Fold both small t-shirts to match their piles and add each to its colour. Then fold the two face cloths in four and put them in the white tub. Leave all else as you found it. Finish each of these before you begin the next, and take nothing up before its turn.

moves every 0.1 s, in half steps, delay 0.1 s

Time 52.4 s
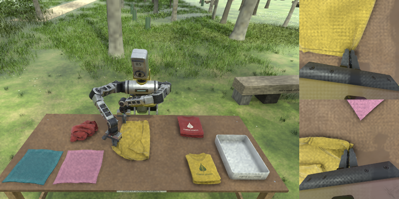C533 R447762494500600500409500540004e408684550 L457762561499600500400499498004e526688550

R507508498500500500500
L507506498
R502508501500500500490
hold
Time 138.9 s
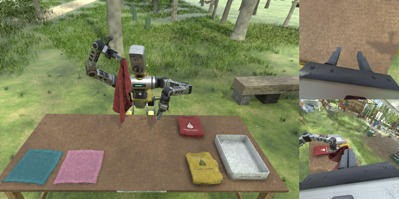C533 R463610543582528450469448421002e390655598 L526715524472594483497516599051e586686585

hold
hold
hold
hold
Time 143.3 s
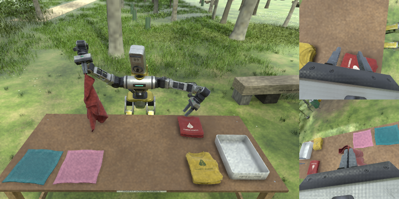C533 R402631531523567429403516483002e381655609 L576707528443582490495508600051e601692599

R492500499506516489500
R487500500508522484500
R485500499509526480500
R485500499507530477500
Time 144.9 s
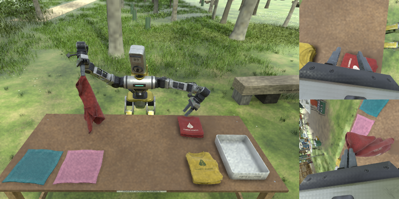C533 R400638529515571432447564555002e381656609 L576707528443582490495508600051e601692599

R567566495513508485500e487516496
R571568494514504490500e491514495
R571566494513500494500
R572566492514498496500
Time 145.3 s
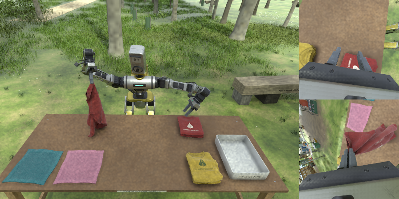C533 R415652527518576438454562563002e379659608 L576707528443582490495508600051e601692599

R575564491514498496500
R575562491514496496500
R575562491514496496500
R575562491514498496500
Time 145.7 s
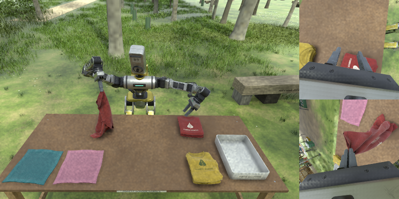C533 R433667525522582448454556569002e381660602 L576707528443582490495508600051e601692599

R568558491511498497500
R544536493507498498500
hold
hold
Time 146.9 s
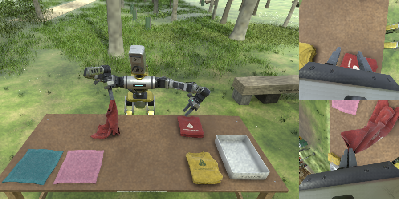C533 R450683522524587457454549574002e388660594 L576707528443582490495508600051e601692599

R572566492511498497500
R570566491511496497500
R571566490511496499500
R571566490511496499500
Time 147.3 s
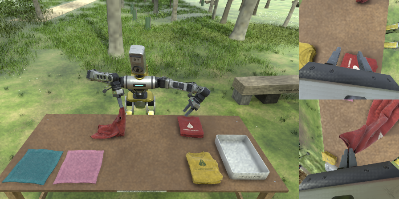C533 R464695520526590464453544576002e396663586 L576707528443582490495508600051e601692599

R568566491510494501500
R568568493508492501500
R570566491508494501500
R568566491508494501500
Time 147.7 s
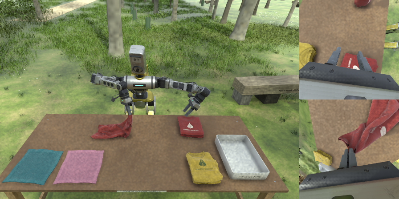C533 R478710518527592471449539577002e407667578 L576707528443582490495508600051e601692599

R570566493508494501500
R567568495506492500500
R569568495504492499500
R569568495504492499500
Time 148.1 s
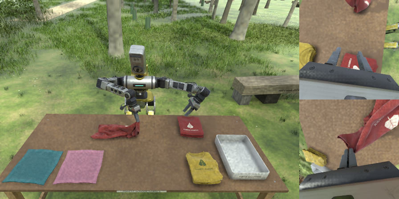C533 R495726517528593478444534576002e419674571 L576707528443582490495508600051e601692599

R569568495504492499500
R567568495504490499500
R569568495504490499500
R569568495503490499500
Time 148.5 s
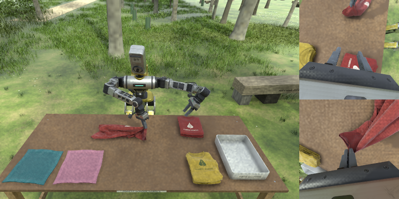C533 R510741516530594484439532573002e433683567 L576707528443582490495508600051e601692599

R568568497502488501500
R568566497500488500500
R561558499500490500500
R545544498500492500500
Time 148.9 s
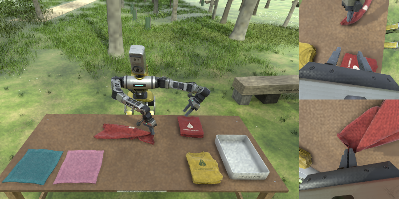C533 R522753515531594487434531568002e449694568 L576707528443582490495508600051e601692599

R526528498
R511512499
R502502501
R500498500500498500500
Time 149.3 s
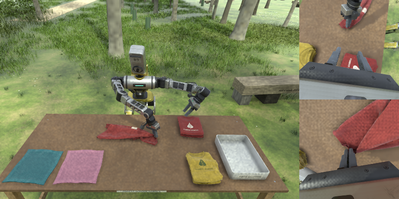C533 R525756515531594487433531567002e454697569 L576707528443582490495508600051e601692599

hold
hold
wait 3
R500498500500500500514
R498492499500500500534
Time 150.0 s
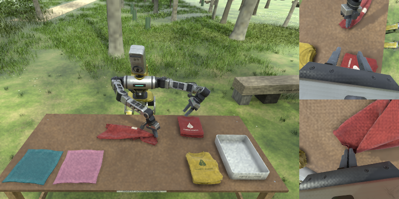C533 R525756515531594487432531567002e454697569 L576707528443582490495508600051e601692599

R496472501499496502500
R494450500496492505505
R487430500494482511500
R479416499493474515500
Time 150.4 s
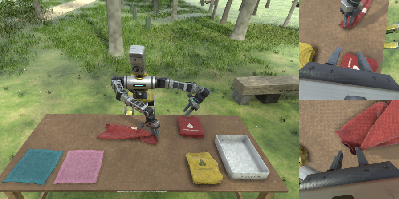C533 R524749515529595487429531563040e454692569 L576707528443582490495508600051e601692599

R466414500491470516500
R453420497491468516503
R441426493492468516500
R433432493493470515500
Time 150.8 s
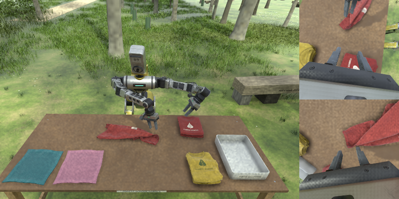C533 R516731515521597487413525543043e451682570 L576707528443582490495508600051e601692599

R425440492493472515500
R419446490494474513500
R417454490494476511500
R413460488494476511500
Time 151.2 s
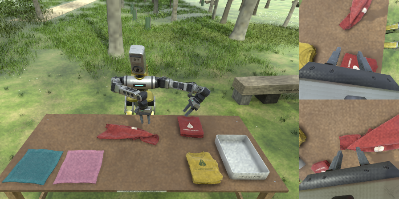C533 R500718513514598485404517524043e439675570 L576707528443582490495508600051e601692599

R409468489496478511500e439474505
R409472489497480510500
R407480488498480508500
R410486487496482507500
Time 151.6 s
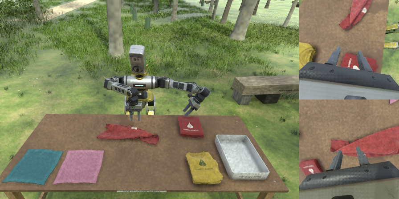C533 R481712511510598484401511507043e426671572 L576707528443582490495508600051e601692599

R428492489496486505500
R449496494498490506500
R474498496
hold
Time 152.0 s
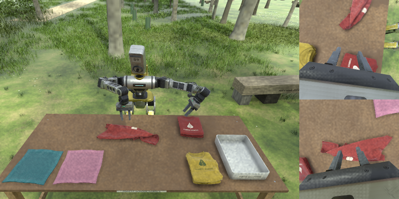C533 R467710509507598483400507497043e418671573 L576707528443582490495508600051e601692599

R500500500
hold
R497500501500498500505 L498500499
R484502510500492500500 L485508493499504496500
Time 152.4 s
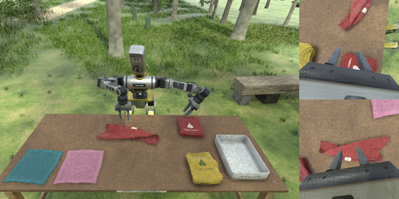C533 R466710509507598483400507497048e417671573 L576707528443582490495508600051e601692599

R468506521501484503505 L469518486497506491496
R450512532503474505500 L452528478496510486500
R441516539503468505506 L445534474497512484497
R438518541503464505500 L440538472495512482500e478496472
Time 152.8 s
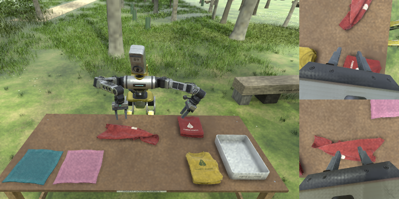C533 R457712515507599485402504480059e405671576 L567713524450586492503511599044e598692595

R440518541503464505504 L440536472495512482500e475494473
R443518540504464506500 L443534475497512482500
R445520539505464504504 L445536476497512482496
R450524536503464503500 L445536474497510484500
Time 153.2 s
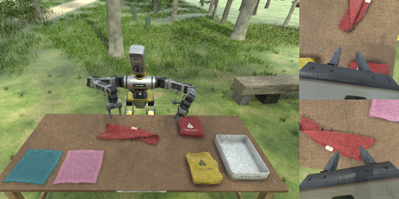C533 R445716524507599489411501455067e392674582 L555721519462592494513512598040e592692589

R453524535503464503503 L447536474499510485500
R457524534503464503500 L451536477501508485500
R460524533503464503500 L452534478501508485500
R464524532501464503500e467512525 L452532478500508487500
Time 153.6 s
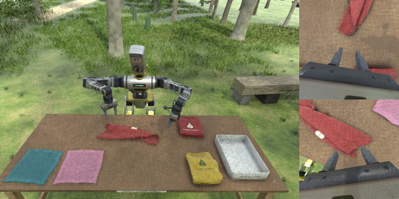C533 R434722532508599493429500430070e382679587 L543729513473596496522510597040e584692582

R469524532501464503503 L452530478500506487500
R471524530501464503500 L454528479500506487500
R471524530503464503500 L456526479501504490500
R472526529504464501500 L456524479501504490500
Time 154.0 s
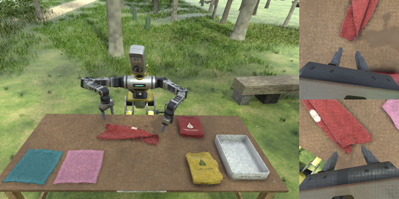C533 R429726538507600495447500415073e376682592 L534734509480598498526508596040e573693576

R474526527502464501500 L456524479501504490500
R474528527500464500500 L458526480501504490500
R477532526500462500503 L462528481501504490500
R482540523503462499500 L465532484501504490500
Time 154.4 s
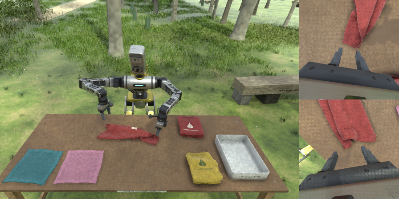C533 R424733544508600498472500404074e370687597 L525740505487599499529504595040e561694571

R485546520501464498500 L466540487501504490500
R491560516499468497500 L473552491500504487500
R496570511499470497500 L480562496501506485500
R498564506499478497500e494514506 L490554497499504489500
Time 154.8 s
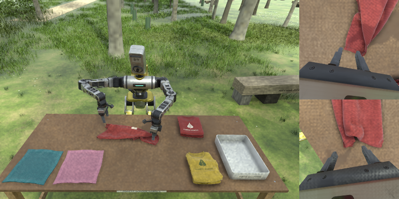C533 R422745547510600500496500400076e367693600 L519750503497600500533501594040e551698569

R499546502499488497500e497508503 L496540499500502494500
R500522500 L500520500
hold
R500500500500500500500
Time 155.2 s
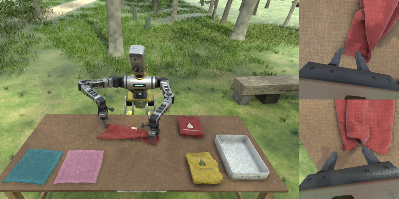C533 R421751548511599500502500400076e367694601 L519756503499600500534500594040e550701568

hold
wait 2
R504516501 L499506502
R508532502500500500496 L500514506
R510538503 L502518507
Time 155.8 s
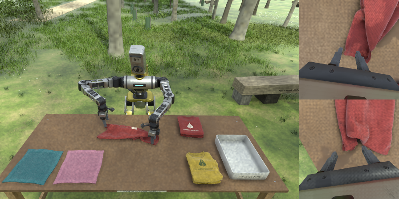C533 R422753548511599500502500400076e367695600 L519757503499600500534500594040e551701568

R510534503 L504514506
R507522504 L503510505
hold
R500500500
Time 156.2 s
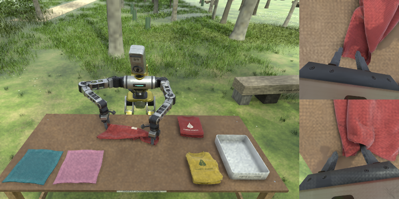C533 R423759548511599500502500400072e367696599 L519759505499600500534500594040e553702569

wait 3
R500500500
R500504500 L500504500
R500506500 L500506500
R500506500 L500508500
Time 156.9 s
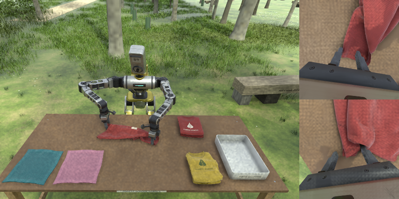C533 R423760548511599500502500400072e367696599 L519760505499600500534500594040e553702569

R502506501 L500506500
R502506501 L500506500
R502506501 L500506500
R500506500 L500506500
